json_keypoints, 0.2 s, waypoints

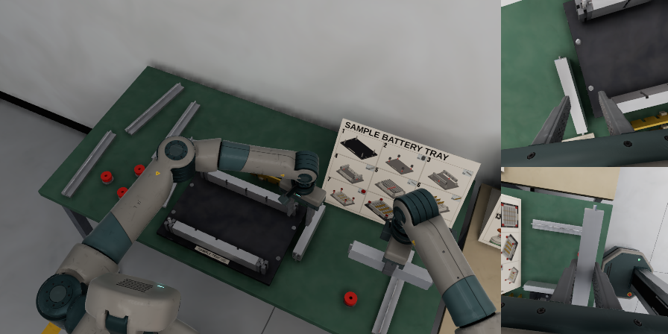R 504 -381 327, 0 0 -100, -100 0 0, 28. L 648 -91 113, -1 1 -100, 12 99 1, 54. Base. Camera -84 -341 1455, 51 28 -81, 45 -89 -3
{"right": {"points": [504.0, -380.7, 447.1, 527.6, -380.9, 327.0, 480.0, -381.0, 327.1]}, "left": {"points": [649.2, -91.7, 232.8, 652.1, -54.1, 113.0, 643.1, -127.5, 112.6]}, "base": [0.0, 0.0, 0.000]}

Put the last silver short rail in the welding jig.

{"right": {"points": [503.9, -381.2, 447.9, 522.9, -381.4, 327.9, 484.5, -381.5, 327.9]}, "left": {"points": [659.7, -125.3, 217.3, 660.6, -87.9, 97.4, 659.0, -161.8, 97.2]}, "base": [-0.1, 0.0, 0.000]}
